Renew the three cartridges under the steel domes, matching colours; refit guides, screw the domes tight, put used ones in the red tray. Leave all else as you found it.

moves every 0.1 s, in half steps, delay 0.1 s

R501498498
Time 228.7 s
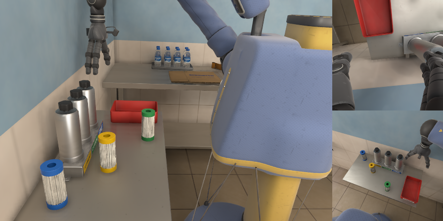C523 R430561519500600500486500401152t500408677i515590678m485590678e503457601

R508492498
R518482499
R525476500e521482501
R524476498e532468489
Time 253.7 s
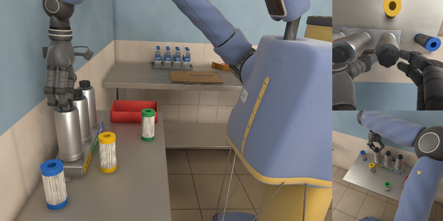C523 R426567425495600499493499400046t500465676i515533678m485533678e490461518

R504498499496602501500
R501498498497580497500t500507500i500493500m500492500e479526499
R501500498500538492500t500511500i500489500m500489500e494510485
R501498498500508492500t500511500m500489500
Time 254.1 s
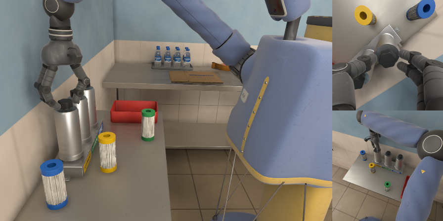C523 R426567425495600500430497429043t500466676i515532678m485532678e485467520

Rt500503498i500499499m500499499
R501498498499500498500t500513495i500494497m500494497
Rt500524490i500486494m500486494
Rt500526489i500484494m500484494
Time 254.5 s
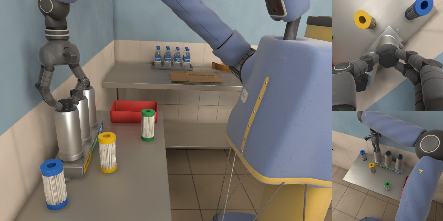C523 R426567425500600500427500432032t500470676i515525677m485525677e485467519

R503494495500476500500t500528489i500482494m500481494e517480485
R503494495500434500500
R503494495501404502500e532466479
R501494496500394500500
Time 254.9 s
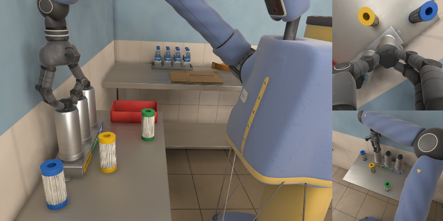C523 R426567425500600500443500418029t500472675i515524676m485524677e488463517

R503494495500394500500e531470477
R503494495500392500500
R503494495500390500500e535468474
R503494495500388500500
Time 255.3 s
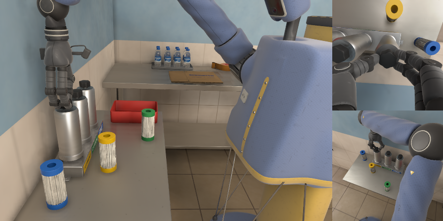C523 R426567425500600500528500404029t500472676i515524676m485524677e497454512

R503494495500388500500
R503494495500390500500e536474472
R503494495498390501500
R503494495499388502500e537476468
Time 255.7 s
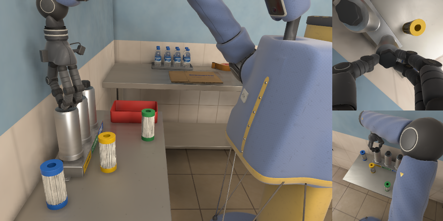C523 R426567425500600500589500454029t500472676i515524677m485524677e505448506

R503496495501388502500
R503494495500388500500
R503494495500392500500
R503496497499398502500e519490478
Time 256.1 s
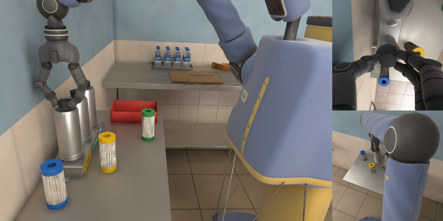C523 R426567425500600500597500525029t500472676i515525677m485524677e511444500

R505496497499408502500t500520492i500486495m500486495e506496492
R503496497500442506500t500507498i500495499m500495499e501498504
R503496497499486511500t500499500i500501500m500501500e496500518
R504496499498536509500t500498500i500502500m500502500e478510533
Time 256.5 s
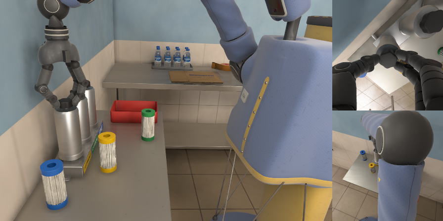C523 R426566425497600500564502577031t500472676i515526677m485525677e515442499

R504496499497574505500t500497500i500503500m500503500
R501498498494596502500t500496500i500504500m500503500
R503498497494604500500m500503500
R504498499496606499500t500499500
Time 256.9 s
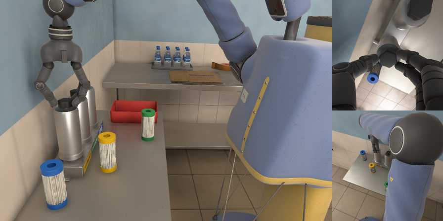C523 R426566425494600499592506539037t500469676i515529677m485528677e509445506

R504498499496606499500t500499500i500502500m500503500e459530519
R501498498496600499500m500503500
R501498498496590501500i500502501e470526512
R502498499496588501500t500499501i500502501m500502501e479520507
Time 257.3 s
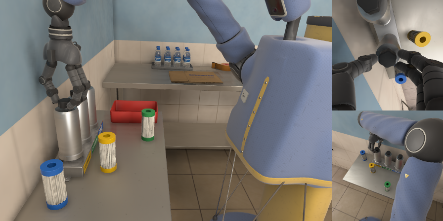C523 R426566425495600499593505462042t500467676i515531677m485531677e501451512

R504496499496596499500
R504498499496602499500t500499500e464532513
R502500499496604499500
R501498498494604500500e466534513
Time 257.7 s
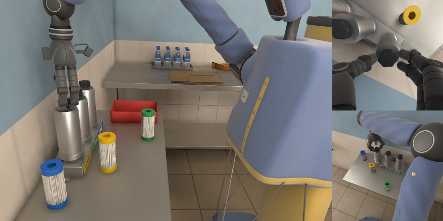C523 R426566425494600500545502411045t500465677i515533678m485533678e495456516

R501498498494604500500
R504498499496602499500
R504498499496602499500e469534508
R501498498496600499500t500502500i500497500m500497500
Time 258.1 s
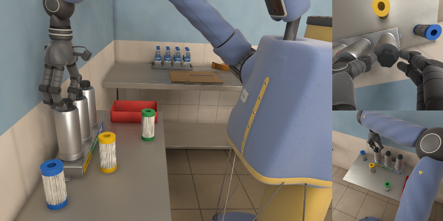C523 R426566425494600499468498405046t500465676i515533678m485533678e488463520

R501498498499568496500t500510500i500489500m500488500e486518493
R501500498500526492500t500511500i500489500e499504480
R503496497500504492500t500504499i500496499m500496499
Rt500512496i500493497m500493497
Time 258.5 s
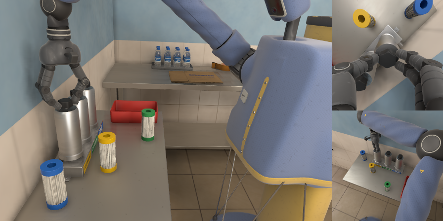C523 R426566425498600500427498432033t500470677i515526678m485525679e486466519

Rt500523490i500486494m500485493
Rt500527488i500483493m500482492
R501496498500496500500t500529488i500480493m500479492
R501494496500464500500t500528489e516478483
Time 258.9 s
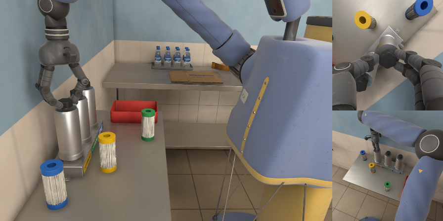C523 R426567425500600500426500432030t500472676i515524677m485524677e486466519

R501494496500422500500i500481494m500480493
R503494495501400502500e532466479
R501494496501396502500
R501494496500392500500e533470477
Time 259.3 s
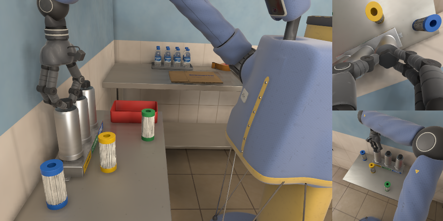C523 R426567425500600500465500406029t500472676i515523677m485524677e491460516

R501494496500390500500
R503494495500390500500
R503494495500390500500e535470474
R503494495498388501500
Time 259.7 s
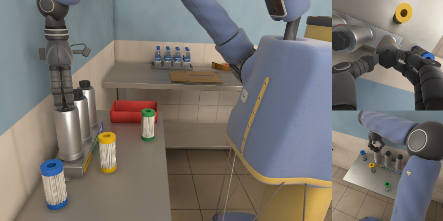C523 R426566425500600500543500410029t500472676i515523677m485524677e498454511

R503494495499388502500e538472470
R503494495501390502500
R503494495501390502500
R503494495500388500500e533480469
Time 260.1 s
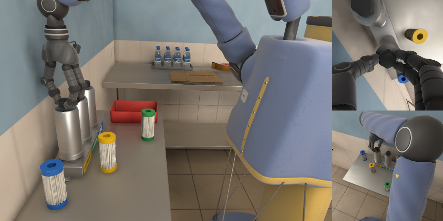C523 R426566425500600500595500470029t500472676i515523677m485524677e507447505

R503496495498390501500
R503494495498394501500
R503496497500398500500e516494481
R503494497501416502500e502500493
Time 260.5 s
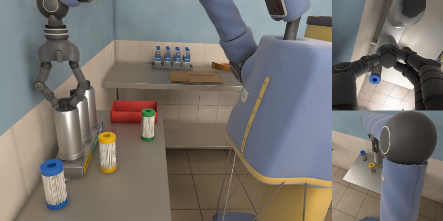C523 R426566425500600500588500548029t500472676i515524677m485524677e514443499

R501490498498456501500
R502486499e490504509
Re491504506
R504492499501500502500
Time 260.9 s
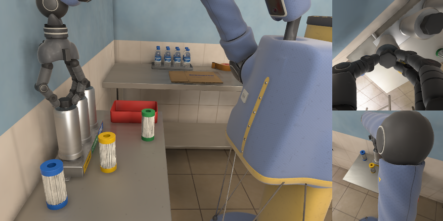C523 R426565425500600500563500578029t500472676i515524677m485524677e514442499

hold
hold
R501470498e487506514
R501442498500504500500e486506524
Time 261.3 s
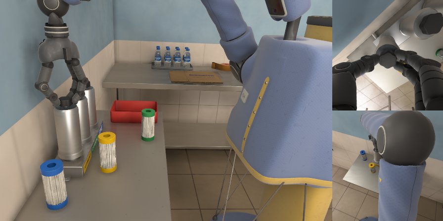C523 R426564425499600500563500578029t500472676i515524677m485524677e514442500

R502426499500518500500e488506524
R504422499500530500500e486508518
R503422497500536500500e484508510
R503422497502536499500e484510502
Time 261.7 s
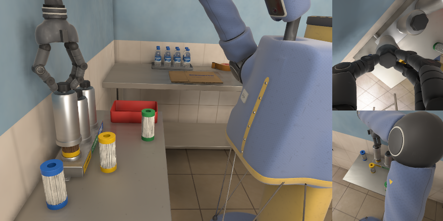C523 R426551425499600499572501570029t500472676i515524677m485524677e513442505

R503424497502536499500e489508490
R503426495502536499500e505500478
R503428497502534499500e517494469
R507432494502534499500e521494463
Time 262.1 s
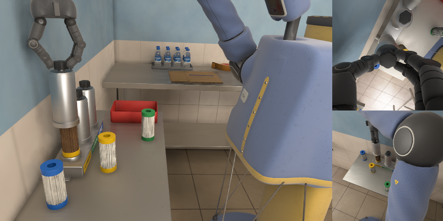C523 R426535425499600500588501547029t500472676i515524677m485524677e512442506

R519444478500534500500e518496464
R532460463500534500500e511500464
R541486452502536499500e499508471
R544508447502536499500e493510479
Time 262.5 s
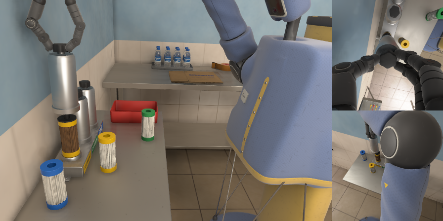C523 R430524421499600500597501523029t500473676i515524677m485524677e516441501

R543528450500536500500e482516488
R540538454500536500500e470524497
R537546459499536498500e459530500
R533550460499536498500e455534501
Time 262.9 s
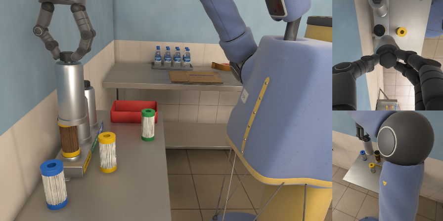C523 R438530410499600500600501496029t500473676i515524677m485524677e513444499

R530552465500536500500e461532500
R529554468500536500500e474524496
R529556470498536501500e472524497
R527558470498536501500e460534498
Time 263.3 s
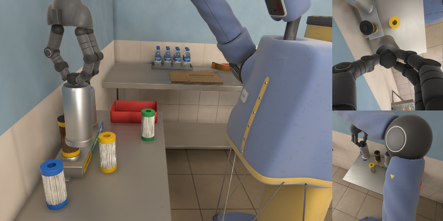C523 R444542403499600501595501468029t500473676i515524677m485524677e506449499

R524560473499536498500e453542496
R523560476499534498500e455546493
R521562476500536500500e458546497
R521562478498536501500
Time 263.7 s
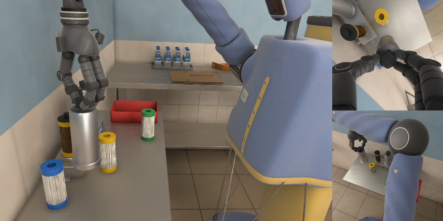C523 R449556397500600500583500444029t500473676i515524677m485524677e497457498

R520562480500534500500
R514560484500532500500
R512552489500522500500i500480492
R505542497
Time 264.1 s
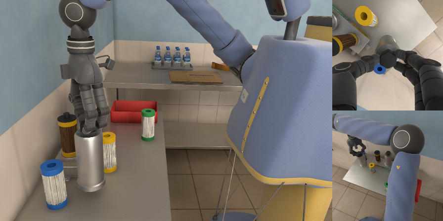C523 R453571393500600500565500424029t500473676i515524677m485524677e489467497

R502528499498502501500
R502516499
R504506499
hold
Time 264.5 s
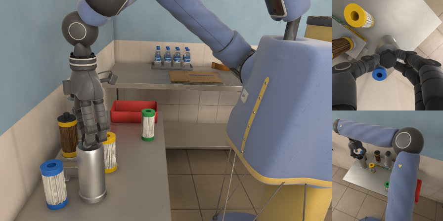C523 R453579392500600500562500421029t500473676i515524677m485524677e485471497

hold
R501500498
R501496498
hold
